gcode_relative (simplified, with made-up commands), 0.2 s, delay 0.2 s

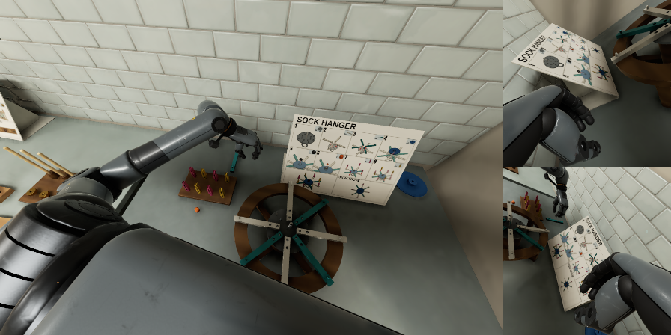R 421 -417 1157, 1 0 -100, 62 78 0, 23, tips 17 27 124, 25 66 125, 6 67 125, -13 40 67. L 516 184 930, 2 -4 -100, -42 90 -5, 25, tips 17 -26 124, 25 -68 125, 6 -68 125, -13 -40 66. Base. Camera 118 25 1445, 55 20 -81, 35 -94 0

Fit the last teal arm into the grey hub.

T1 G91 G1 X0.0 Y0.0 Z0.0 A0.0 B0.0 C0.0 S23.5
T2 G91 G1 X12.0 Y31.6 Z-29.5 A0.0 B-0.4 C-5.2 S25.4
